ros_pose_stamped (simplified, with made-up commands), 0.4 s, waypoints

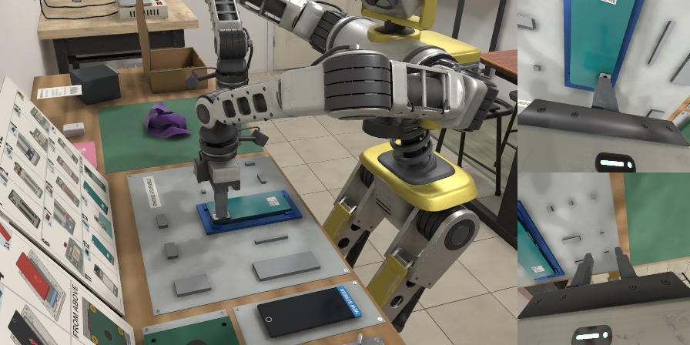R 332 -145 81, 0 0 -100, -9 -100 0, 40. L 434 60 35, 0 0 -100, 10 100 0, 0. Base. Camera 694 853 596, -34 -80 -50, -92 39 0
right_pose: {position: {x: 0.3324, y: -0.1450, z: 0.0814}, orientation: {x: -0.999, y: 0.045, z: -0.001, w: 0.000}}
right_gripper: {position: 0.0400}
left_pose: {position: {x: 0.4340, y: 0.0605, z: 0.0353}, orientation: {x: 0.049, y: 0.999, z: -0.001, w: 0.001}}
left_gripper: {position: 0.0000}
base: {forward: 0.0000, left: 0.0000, turn_left: 0.000}

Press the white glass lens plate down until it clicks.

right_pose: {position: {x: 0.3324, y: -0.1450, z: 0.0812}, orientation: {x: -0.999, y: 0.045, z: -0.002, w: 0.000}}
left_pose: {position: {x: 0.4340, y: 0.0604, z: 0.0254}, orientation: {x: 0.049, y: 0.999, z: -0.001, w: 0.001}}
left_gripper: {position: 0.0004}
base: {forward: 0.0000, left: -0.0001, turn_left: 0.000}
